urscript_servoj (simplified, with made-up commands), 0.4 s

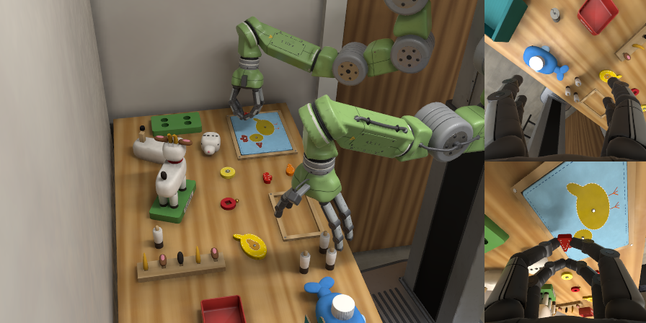R joints 42 -13 64 52 147 132 -52, 433 -424 79, 14 22 -96, -83 56 0, 13, tips 18 -14 146, 18 14 146, -18 6 143, -18 -5 143. L joints 6 -8 97 28 109 160 -135, 513 240 251, 0 0 -100, 53 -85 -1, 126, tips 18 74 147, 18 -74 147, -18 -74 147, -18 74 147. Torso joints 745. Base. Camera 938 1045 1115, -25 -75 -62, -95 32 0
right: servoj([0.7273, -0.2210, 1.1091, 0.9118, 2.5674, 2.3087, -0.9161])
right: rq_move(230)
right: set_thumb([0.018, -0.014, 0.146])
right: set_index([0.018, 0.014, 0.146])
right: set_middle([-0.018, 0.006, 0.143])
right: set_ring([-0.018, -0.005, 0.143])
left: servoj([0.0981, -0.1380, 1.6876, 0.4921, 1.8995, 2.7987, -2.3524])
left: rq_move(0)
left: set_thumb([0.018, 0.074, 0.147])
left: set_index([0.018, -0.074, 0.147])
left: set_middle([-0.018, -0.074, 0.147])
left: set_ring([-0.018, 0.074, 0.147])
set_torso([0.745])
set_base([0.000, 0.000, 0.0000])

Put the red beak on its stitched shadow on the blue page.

right: servoj([0.5985, -0.3925, 1.1762, 0.9688, 2.5439, 2.3250, -1.1529])
right: rq_move(255)
right: set_thumb([0.018, -0.002, 0.141])
right: set_index([0.018, -0.004, 0.138])
right: set_middle([-0.018, -0.003, 0.138])
right: set_ring([-0.018, 0.004, 0.138])
left: servoj([0.0977, -0.1369, 1.6866, 0.4917, 1.8996, 2.7987, -2.3519])
set_base([0.000, 0.000, 0.0001])
